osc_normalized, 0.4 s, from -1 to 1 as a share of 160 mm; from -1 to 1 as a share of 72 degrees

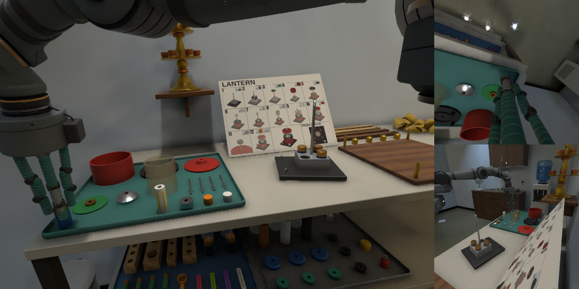R 740 196 58, 17 -4 -98, -25 96 -8, 30. Base. Camera 254 328 286, 55 -78 -30, -83 -55 -7

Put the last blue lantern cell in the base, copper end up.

[-0.071, -0.086, 0.327, 0.000, 0.002, -0.023, 0.63, 0.000, 0.000, 0.000]
